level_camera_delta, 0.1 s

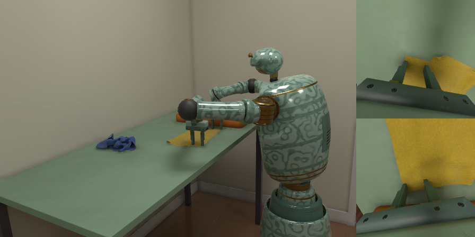R 213 534 1871, 0 100 1, -92 0 38, 42. L 77 534 1588, 0 100 0, -89 0 46, 42. Base. Camera 548, -1 24 97, 100 5 0

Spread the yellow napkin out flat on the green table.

R500502501500500500493 L500502499500500500494 B500500500
